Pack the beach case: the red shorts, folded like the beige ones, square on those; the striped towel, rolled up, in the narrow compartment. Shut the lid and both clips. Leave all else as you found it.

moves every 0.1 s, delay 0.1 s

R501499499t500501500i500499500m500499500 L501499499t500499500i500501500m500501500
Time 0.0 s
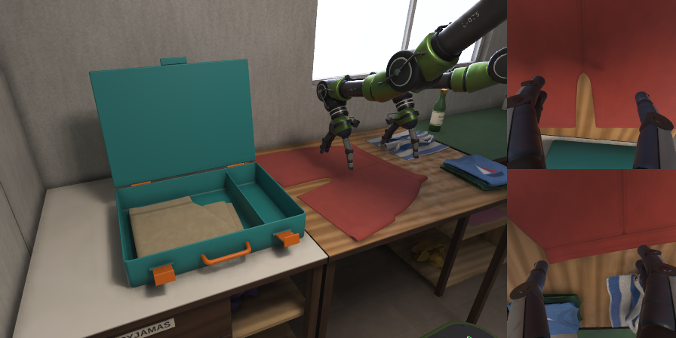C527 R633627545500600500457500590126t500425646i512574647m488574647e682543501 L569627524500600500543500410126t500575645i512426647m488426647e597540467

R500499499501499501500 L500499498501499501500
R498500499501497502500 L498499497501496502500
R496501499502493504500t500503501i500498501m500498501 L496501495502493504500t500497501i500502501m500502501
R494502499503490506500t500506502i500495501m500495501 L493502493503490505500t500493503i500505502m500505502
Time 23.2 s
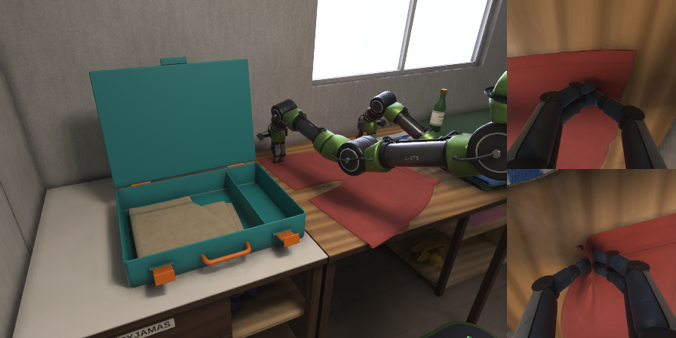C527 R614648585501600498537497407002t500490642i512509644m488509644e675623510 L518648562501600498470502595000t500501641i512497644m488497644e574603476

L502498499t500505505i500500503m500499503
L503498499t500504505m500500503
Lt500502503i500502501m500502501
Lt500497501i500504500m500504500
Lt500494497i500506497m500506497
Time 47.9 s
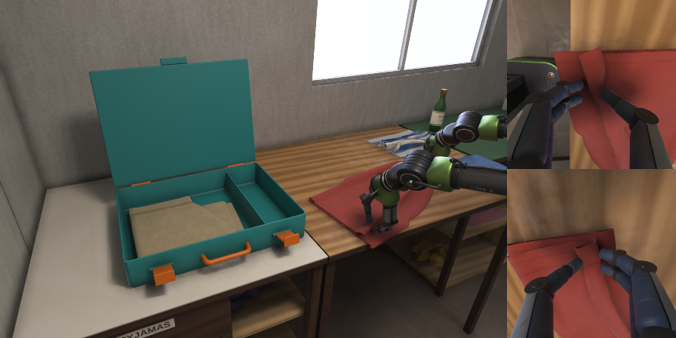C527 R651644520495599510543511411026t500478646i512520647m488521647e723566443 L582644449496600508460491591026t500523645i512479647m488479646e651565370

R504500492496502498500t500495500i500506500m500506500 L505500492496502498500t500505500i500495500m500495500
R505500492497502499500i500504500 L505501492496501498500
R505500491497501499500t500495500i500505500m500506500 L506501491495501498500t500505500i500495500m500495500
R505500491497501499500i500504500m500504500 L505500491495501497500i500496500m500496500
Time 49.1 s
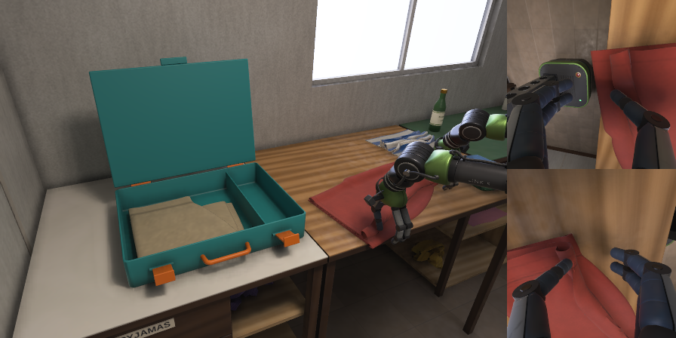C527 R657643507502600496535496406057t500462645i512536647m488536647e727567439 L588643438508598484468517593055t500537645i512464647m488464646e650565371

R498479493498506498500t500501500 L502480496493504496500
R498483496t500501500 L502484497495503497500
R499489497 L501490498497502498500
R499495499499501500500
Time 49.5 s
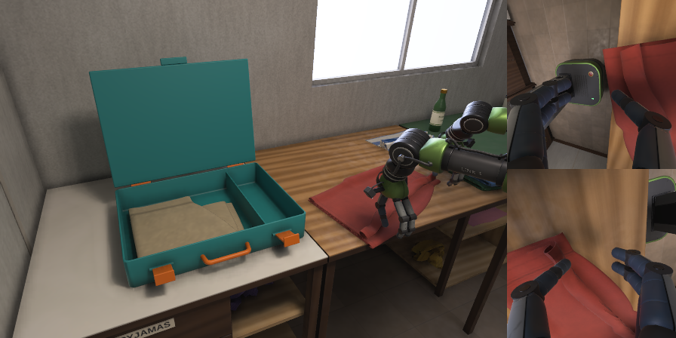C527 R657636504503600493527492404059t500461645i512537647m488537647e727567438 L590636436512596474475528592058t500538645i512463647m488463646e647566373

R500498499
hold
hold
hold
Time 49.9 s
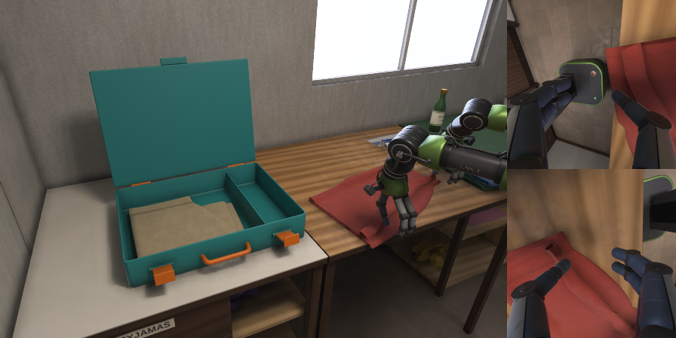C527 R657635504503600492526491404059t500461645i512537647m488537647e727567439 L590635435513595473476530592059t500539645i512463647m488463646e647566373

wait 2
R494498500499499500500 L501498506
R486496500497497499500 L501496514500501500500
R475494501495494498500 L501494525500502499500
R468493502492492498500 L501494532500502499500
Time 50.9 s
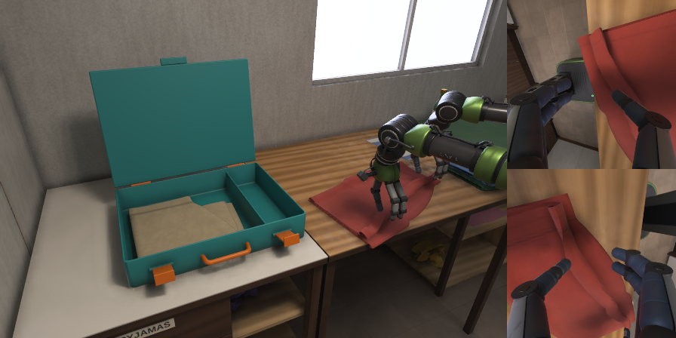C527 R641632505510597479538477410059t500461645i512537647m488537647e713563448 L589633451513595471480531593059t500539645i512463647m488463646e639567381

R463503504493493499500 L495503536
R466509504 L493508535
R472518504 L494516529
R479524503 L496522522
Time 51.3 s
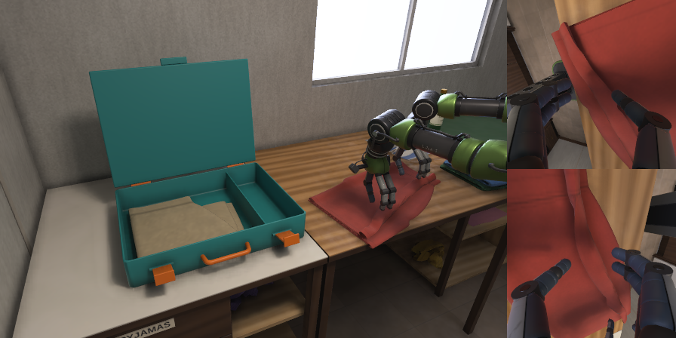C527 R628634506514595472544469416059t500461645i512537647m488537647e699556458 L587635464513595472482530594059t500539645i512463647m488463646e632567391

R490525500 L500524510
R498521497 L502520502
R503512496 L503512498
hold
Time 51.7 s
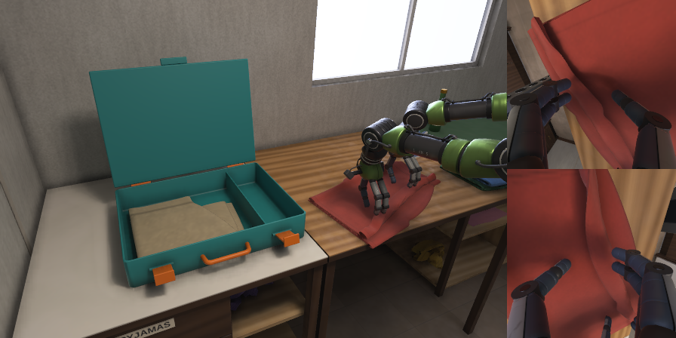C527 R624643507513595472544469416059t500461645i512537647m488537647e691550462 L586643468513595472482530594059t500539645i512463647m488463646e628566396

hold
hold
hold
R503499497 L503499497
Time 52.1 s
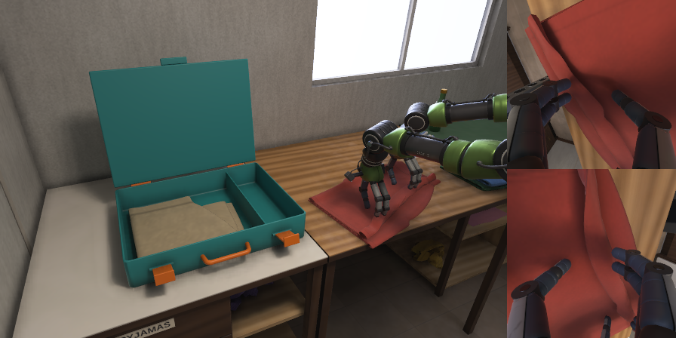C527 R624643506513595472544470416059t500461645i512537647m488537647e691550462 L587643468513595472482530594059t500539645i512463647m488463646e628566396

R506499494 L505499494
R510499490 L509499490
R513500487 L511499487
R514499485 L512499485
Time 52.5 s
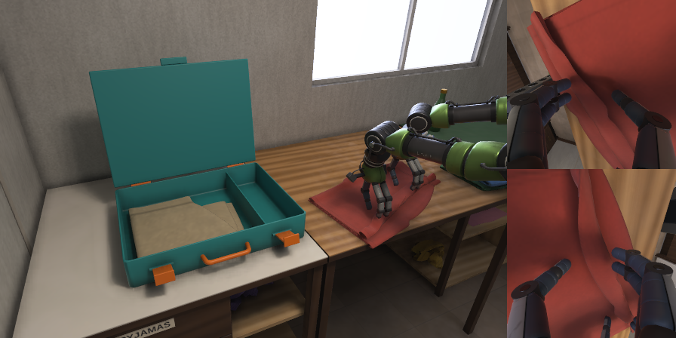C527 R626643504513595473544470416059t500461645i512537647m488537647e693552460 L588643466513595472482530594059t500539645i512463647m488463646e630567394

R515500484 L512499485
R515499485 L512500485
R515500485 L512500485
R514499485 L512499486
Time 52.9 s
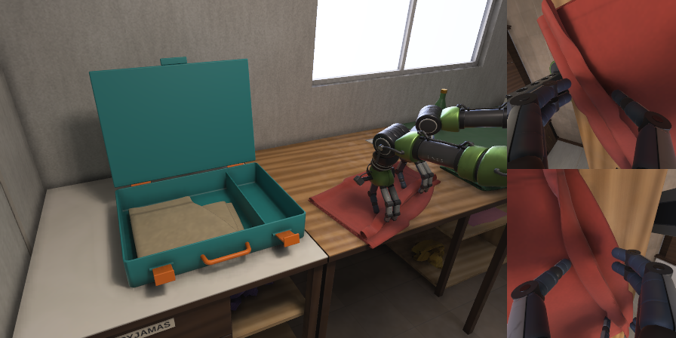C527 R631643499513595473544470415059t500461645i512537647m488537647e700557455 L592643461513595472482530594059t500539645i512463647m488463646e633567389

R514500485 L513499485
R514499485 L513499486
R514500485 L512500485
R512499487 L510500488
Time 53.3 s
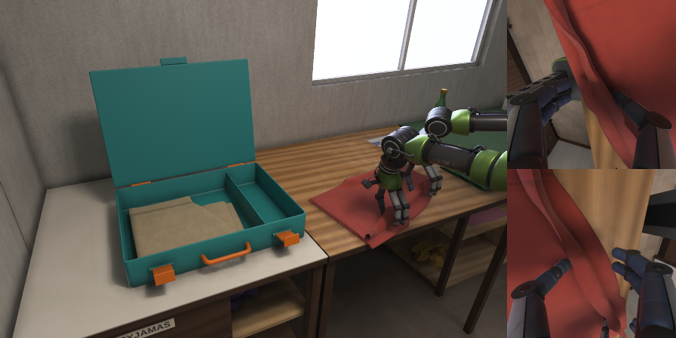C527 R636643494513595473544470415059t500461645i512537647m488537647e706561450 L597643456513595472482530594059t500539645i512463647m488463646e637567383

R510500490 L508500490
L505499495
L503499497
hold
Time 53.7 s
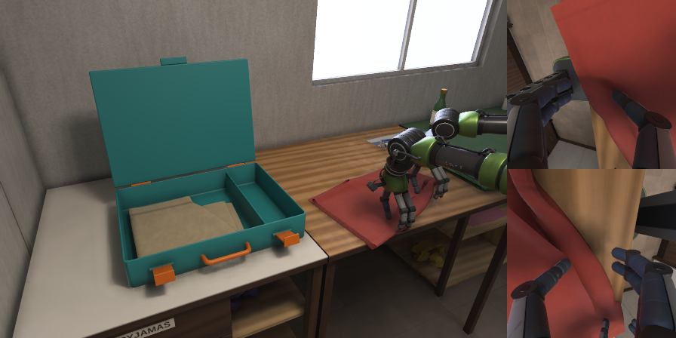C527 R638643491513595473544470416059t500461645i512537647m488537647e710562447 L599643453513595472482530594059t500539645i512463647m488463646e639567380

hold
R501499499
R501498499
R501493500 L501494500
R500486502 L500488501
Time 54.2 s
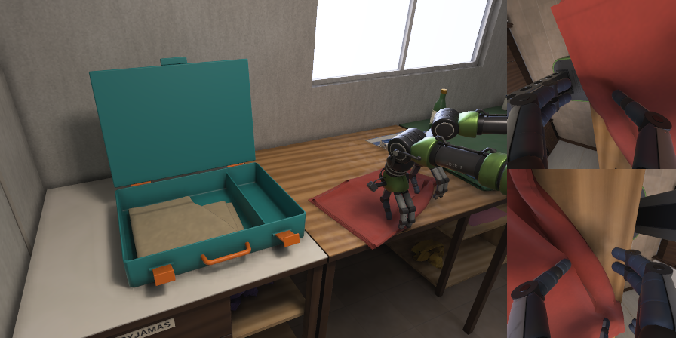C527 R638643491513595473544470416059t500461645i512537647m488537647e710563447 L599643453513595472482530594059t500539645i512463647m488463646e639567380

R500479506502501500500 L498478503502501501500
R501476510504501501500 L495472505505503502500
R505477515506501502500 L489469510508504503500
R509480520507501503500 L484471514509504503500
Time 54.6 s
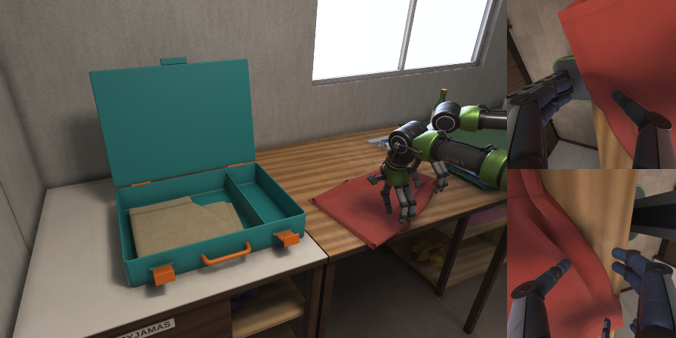C527 R638637493512596474544472415059t500461645i512537647m488537647e711563447 L598637454512596474483528595059t500539645i512463647m488463646e639567379

R511483524507501503500 L480473518509504503500
R512485526506502503500 L478474519508504503500
R513487527505501502500 L477475520507504503500
R513487526505501502500 L477476519507503503500
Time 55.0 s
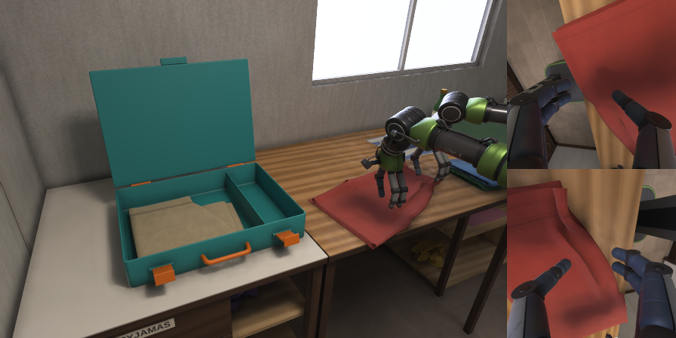C527 R641631501509598482543480412059t500461645i512537647m488537647e715564446 L591628460507598484487517598059t500539645i512463647m488463646e639567381

R511489522505501502500 L481479516506503502500
R509491516 L486484512504502501500
R505494509 L492490507502501501500
R503497504501500500500
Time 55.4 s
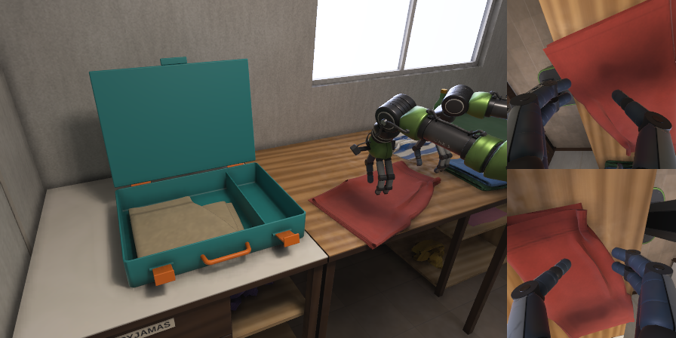C527 R645627509506599487542486411059t500461645i512537647m488537647e717564447 L584620466504599491490509599059t500539645i512463647m488463646e636567385

hold
hold
L501499499
hold
B499505496
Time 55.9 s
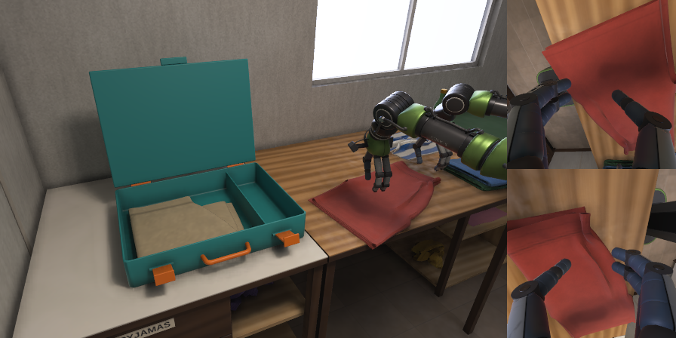C527 R645627511506599488542486410059t500461645i512537647m488537647e717564447 L583619467504600491490509599059t500539645i512463647m488463646e635567386

B498513490
B496522483
B495531477
B494540470
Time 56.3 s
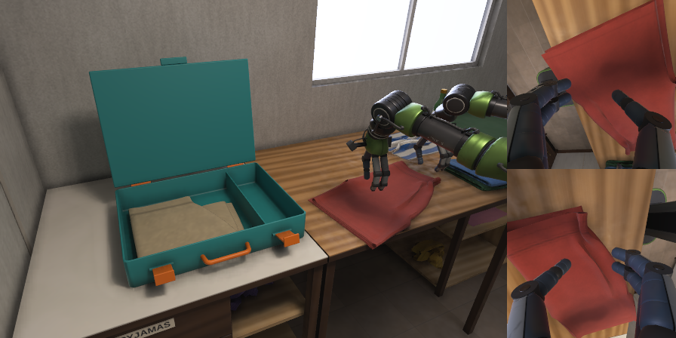C527 R645627509505599487539486409059t500461645i512537647m488537647e714564444 L581619468503600491494509599059t500539645i512463647m488463646e631567384

B493547464
B492553460
B491558456
B491562453
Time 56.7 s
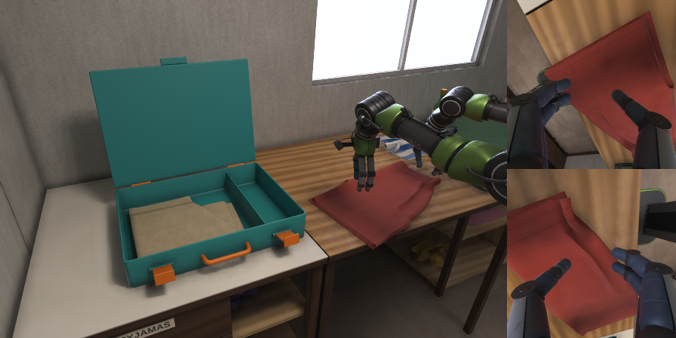C527 R640627502504599487529486405059t500461645i512537647m488537647e703564431 L572619468502600491505509599059t500539645i512463647m488463646e614567380

B492564450
B492565450
B491565450
B491564451
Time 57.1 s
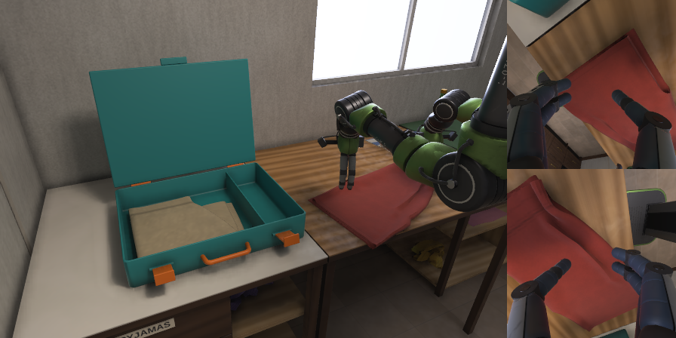C527 R632627493502599486513486402059t500461645i512537647m488537647e681564411 L560619471501600491521509597059t500539645i512463647m488463646e584567378

B491561453
B492556457
B492551461
B493544466
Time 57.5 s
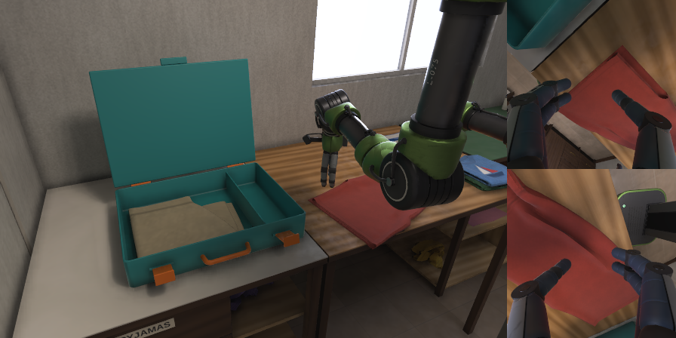C527 R626627488501599486501486401059t500461645i512537647m488537647e667564402 L551619474500600491532509594059t500539645i512463647m488463646e567567378

B494537472
B496528478
B497520484
B498511491
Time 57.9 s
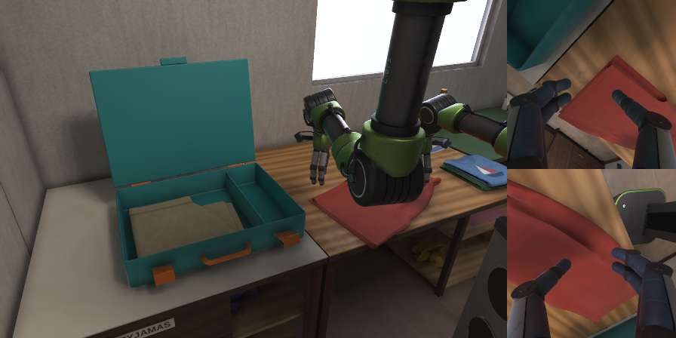C527 R621627485500599486494486401059t500461645i512537647m488537647e654564395 L546619477499600491540509591059t500539645i512463647m488463646e553567381

hold
hold
hold
hold
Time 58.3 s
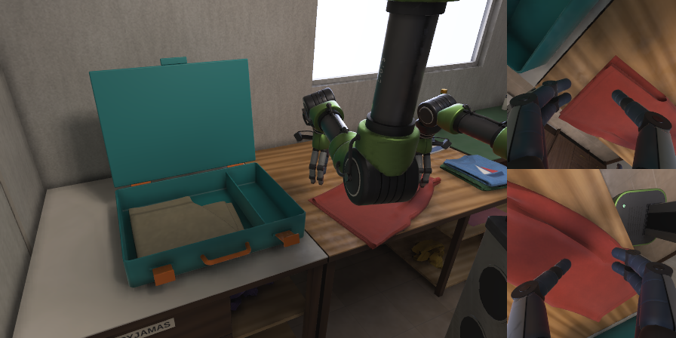C527 R622627485499599486493486401059t500461645i512537647m488537647e652564394 L546619477499600491541509591059t500539645i512463647m488463646e551567381

hold
hold
hold
hold
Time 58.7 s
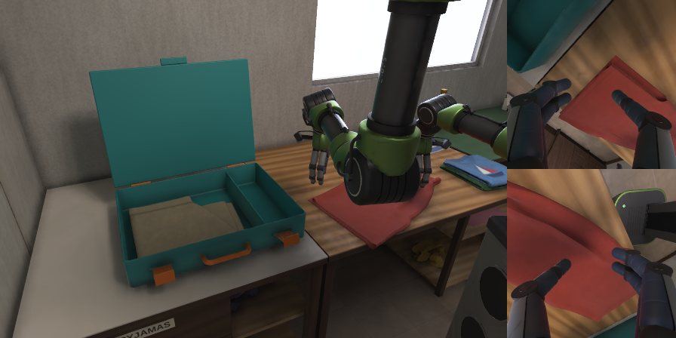C527 R621627484499599486493486401059t500461645i512537647m488537647e652564394 L546619477499600491541509591059t500539645i512463647m488463646e551567381

hold
R500499498501502500500 L504500501500501500500
R499500496501504500500i500501500m500501500 L508500504501502500500i500499500m500499500
R497500494502506499500 L513501508501504500500
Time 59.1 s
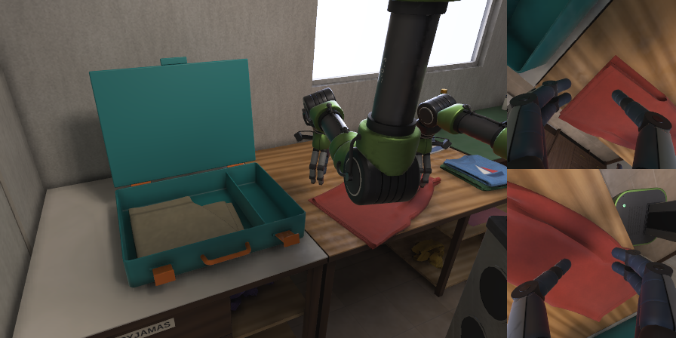C527 R621627484499599487491487401059t500461645i512537647m488537647e652564394 L546619478499600491541509591059t500539645i512463647m488463646e551567381

R496501493502508499500 L517502511502506500500
R495501491503511499500 L521503514502508499500
R494501490503514499500t500499500i500502500m500501500 L525504517502509499500t500502500i500499500m500498500
R494502488504517499500 L529506520503510499500
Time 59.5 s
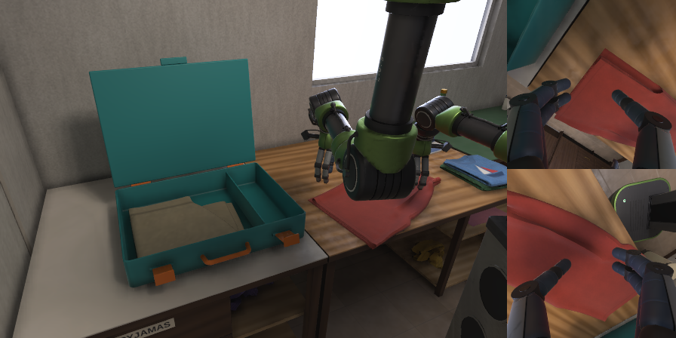C527 R620627482499599490481490402060t500461645i512538647m488538646e652565392 L552621482499600493548507588060t500539645i512462647m488462646e550567384

R493503487504519499500t500498500m500502500 L532507522503512499500i500498500
R493505487505520499500 L532508523504513499500
R493505488505520498500i500501500 L531509523504513499500t500501500m500499500
R494505489504520498500t500499500m500501500 L530509522504513499500
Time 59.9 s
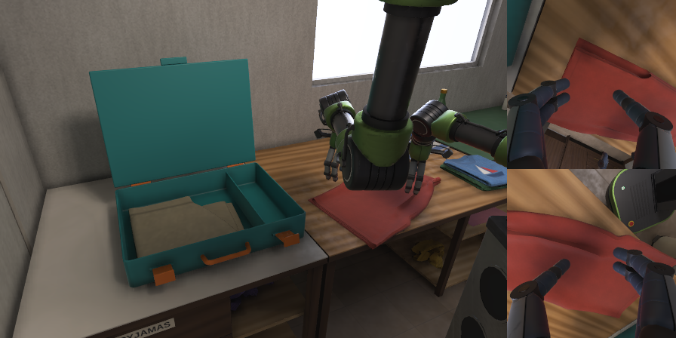C527 R617629478498600495459495409063t500459645i512539647m488539646e652565389 L563623490499600496560504580063t500541645i512461647m488461646e551567391

R494505490504520498500 L529510522503513499500
R494507490502519499500 L530512524502512499500
R495509490501519500500t500499500i500501500m500501500 L531515527501512500500t500501500i500499500m500499500
R495511491500518501500 L532517528500512500500
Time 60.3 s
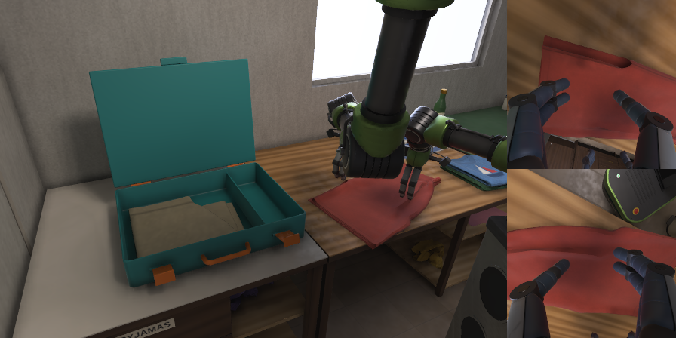C527 R615631475500600500438500421064t500459645i512540647m488540646e650565388 L573628499499600499572501570064t500541645i512460647m488460646e553565400

R496513491499518501500i500501500m500501500 L532518529500512500500m500499500
R496515492499519501500 L530520527500512501500i500499500
R497516492499519501500t500499500i500501500m500501500 L526521523500512501500t500501500m500499500
R498517495499516501500 L518522516500510501500i500499500
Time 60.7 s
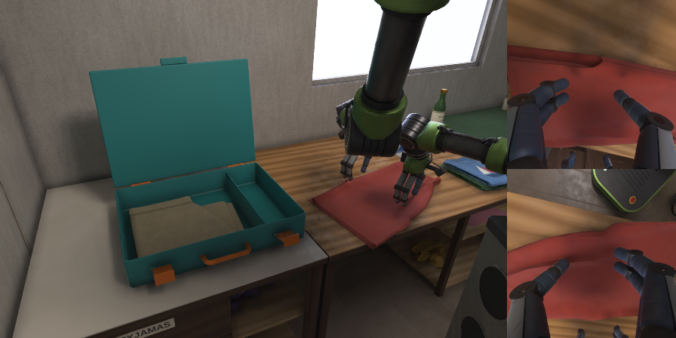C527 R613636472498600499422498438065t500458645i512541647m488541646e648565390 L584635509498600499581502558065t500542645i512460647m488460646e556560414

R499519496499512501500 L510522508500508500500i500499500
R500520498499507501500 L504523502
R500521499 L501522500500502500500
R500518499500501500500 L500518499
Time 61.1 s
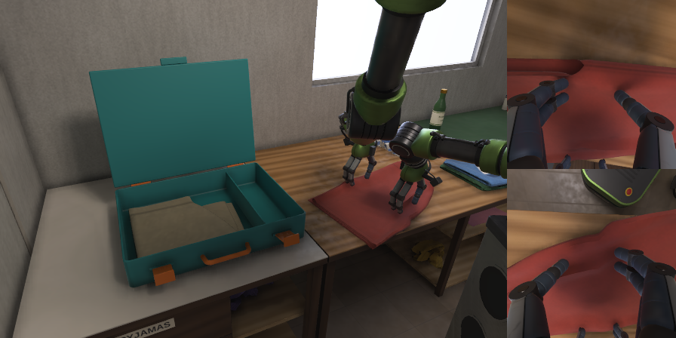C527 R613643471497600498414497449066t500458645i512541647m488541646e646564393 L588643513497600499586503551066t500542645i512459646m488459646e559555425

R500514499 L500513499
R500508499
hold
hold
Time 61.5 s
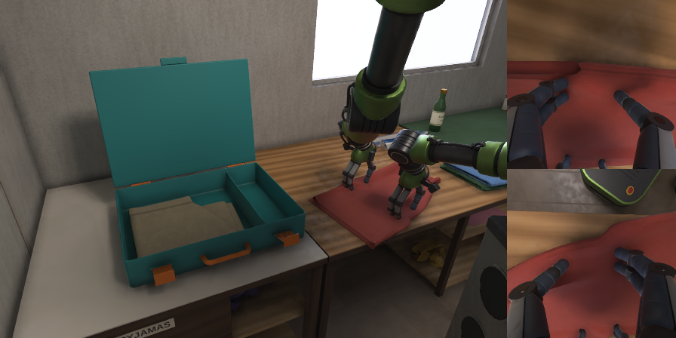C527 R613647471497600499414497450066t500457645i512541646m488541646e645563395 L588647513497600499586503551066t500542645i512459646m488459646e560553428

Ri500501500m500501500
Lt500501500
Ri500500501m500500501 Lt500499500m500501500
Rt500506500i500495500m500495500 L500502498t500494500i500504500m500504500
Rt500512499i500491499m500491499 Lt500489499i500508499m500508499
Rt500516497i500488498m500488498 Lt500487498i500510499m500510499
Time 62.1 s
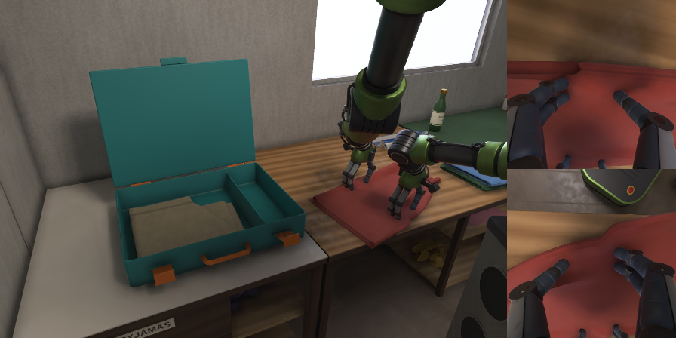C527 R613647471498600499414497449063t500459645i512539647m488539647e645563395 L588647513498600499586502551063t500540645i512460646m488461646e560553428

Rt500514498i500489499m500489499 Lt500488498i500510499m500509499
L499502498t500492500m500506500
Rt500503501i500495500m500495500 Lt500496500i500505500
Rt500500501i500497500m500497500 Lt500499501i500503501
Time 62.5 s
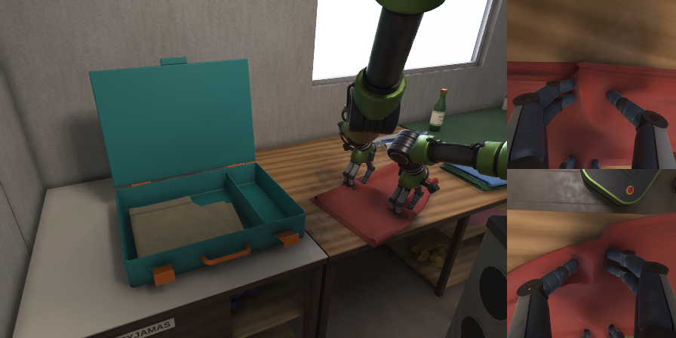C527 R613647471497600499414497449038t500474643i512529645m488529645e645563395 L588647513498600499586503551043t500529644i512469645m488470645e560553428

Rt500496502i500501501m500502501 Lt500502501i500499501m500498501
Rt500492501i500505501m500506501 Lt500505502i500496501m500495501
Rt500491501i500506501m500506501 Lt500506501i500496500m500495501
Rt500491501i500506501m500506501 L500502498t500507501i500496500m500495500
Rt500493501i500506500m500505500 Lt500507501i500497500m500496500
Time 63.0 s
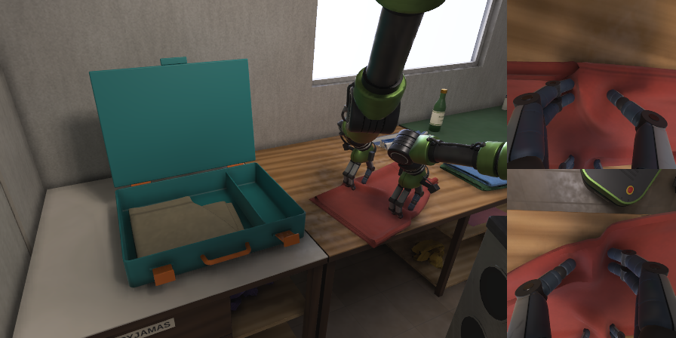C527 R613647471497600499414497449048t500467645i512532646m488532646e645563395 L588647513498600499586502551048t500532645i512467646m488467646e560553428

Rt500494501i500505500m500505500 Lt500507501i500497500m500496500
hold
Rt500503500i500497500m500497500 Lt500499500i500502500m500502500
Rt500512498i500490499m500490499 Lt500491499i500507500m500508500
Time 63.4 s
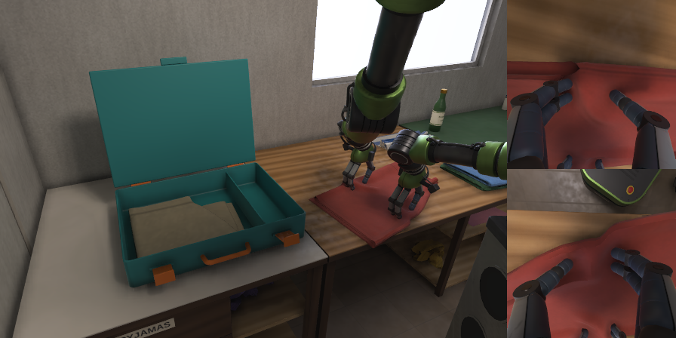C527 R612647471497600499414497449055t500464645i512536646m488536646e645563395 L588647513498600499586502551054t500535645i512464646m488464646e560553428

Rt500520495i500483497m500483497 Lt500483496i500513498m500513498
Rt500522494i500482496m500482496 Lt500480495i500515497m500515497
Rt500514497i500487498m500487498 Lt500484496i500514497m500513497
Rt500504500i500494500m500494500 Lt500493499i500508499m500507499
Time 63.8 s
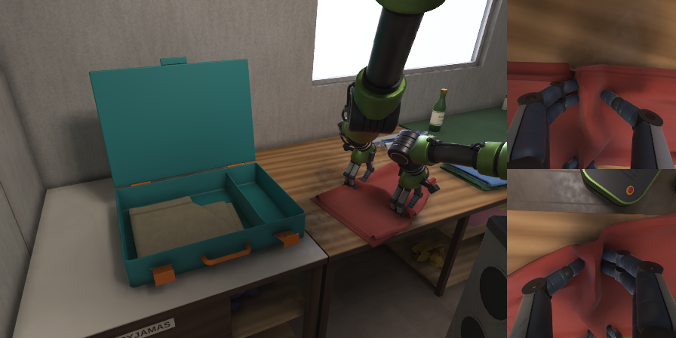C527 R613648471497600499414497449018t500484641i512520644m488520643e645563395 L588648513497600499586503551025t500519641i512476644m488477644e560553428

R501500499t500498502i500498501m500499501 Lt500499502i500503501m500502501
Rt500497502i500499501m500500501 Lt500502502
Rt500495503i500502502m500503502 Lt500504502i500499501m500498501
Rt500490503i500507502m500507502 Lt500509503i500495502m500494502
